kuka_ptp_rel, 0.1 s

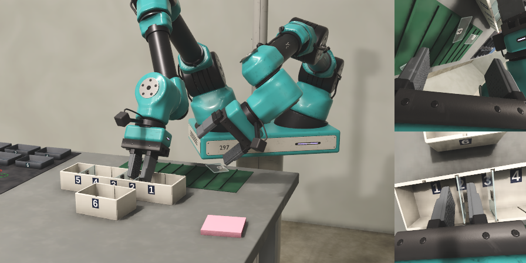R joints 15 41 97 -81 25 -97, 742 -479 46, 43 -27 -86, -52 -85 0, 21. L joints -32 77 35 33 68 22, 699 -302 93, -22 -73 -65, 11 -68 72, 84. Camera 1993 -559 445, -96 16 -24, 17 99 0

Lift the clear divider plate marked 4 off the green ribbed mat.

R: PTP_REL {A1 -0.27, A2 -0.38, A3 -0.13, A4 1.20, A5 0.28, A6 -1.11}
R: GRIP(21.6)
